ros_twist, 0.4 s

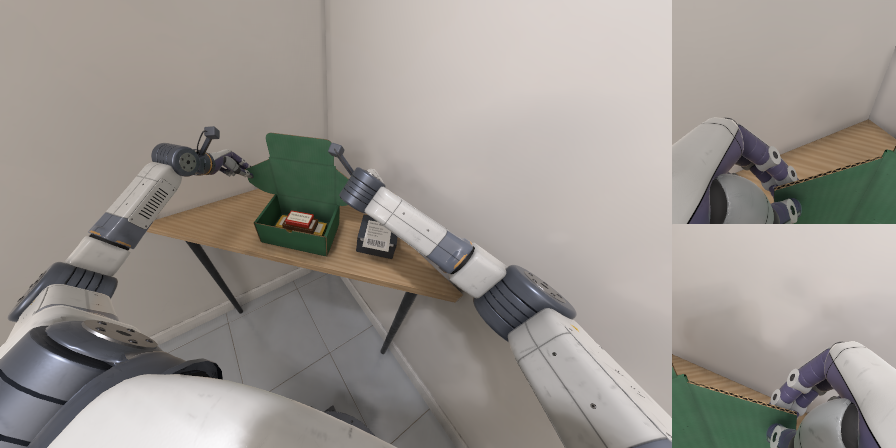R 648 182 192, 36 52 -77, 88 -45 11, 0, tips 14 40 123, 23 53 125, 6 54 126, -10 40 63, -21 39 57. L 603 525 192, 45 -46 -77, -77 -64 -7, 0, tips 14 -41 124, 23 -54 126, 7 -55 126, -10 -40 61, -21 -40 55. Base. Head 22 45. Camera 125 31 590, 65 26 -71, 37 -93 0

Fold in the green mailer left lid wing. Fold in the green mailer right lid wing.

right_twist: {linear: {x: -0.013, y: 0.007, z: 0.001}, angular: {x: 0.02, y: 0.02, z: -0.17}}
right_gripper: {position: 0.000}
right_thumb: {thumb_x: 0.000, thumb_y: 0.000, thumb_z: 0.000}
right_index: {index_x: 0.000, index_y: 0.000, index_z: 0.000}
right_middle: {middle_x: 0.000, middle_y: 0.000, middle_z: 0.000}
right_ring: {ring_x: 0.000, ring_y: 0.000, ring_z: -0.007}
right_little: {little_x: -0.001, little_y: -0.001, little_z: -0.004}
left_twist: {linear: {x: -0.012, y: -0.009, z: 0.000}, angular: {x: -0.02, y: 0.02, z: 0.19}}
left_gripper: {position: 0.000}
left_thumb: {thumb_x: 0.002, thumb_y: 0.002, thumb_z: 0.001}
left_index: {index_x: 0.000, index_y: 0.002, index_z: -0.001}
left_middle: {middle_x: 0.000, middle_y: 0.000, middle_z: 0.000}
left_ring: {ring_x: 0.000, ring_y: -0.002, ring_z: -0.007}
left_little: {little_x: -0.001, little_y: 0.001, little_z: -0.006}
cmd_vel: {linear: {x: 0.000, y: 0.000}, angular: {z: 0.000}}
head: {pan: 0.00, tilt: 0.00}
